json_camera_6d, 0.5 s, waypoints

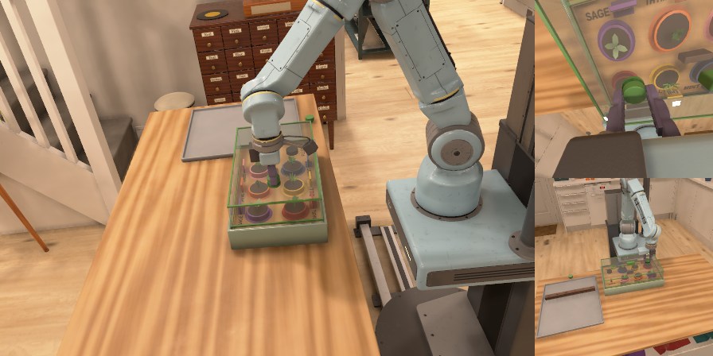R 13 2 1067, 12 81 57, -2 -57 82, 28. Base. Camera 760, -11 -81 -57
{"arm": {"position": [0.013, 0.002, 1.067], "rotation": [-0.993, 0.107, 0.052, -0.019, -0.573, 0.820], "gripper": 0.028}, "base": [0.000, 0.000, 0.000]}

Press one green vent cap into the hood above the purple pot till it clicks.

{"arm": {"position": [0.015, 0.014, 1.075], "rotation": [-0.993, 0.105, 0.044, -0.025, -0.574, 0.818], "gripper": 0.018}, "base": [0.000, 0.000, 0.000]}
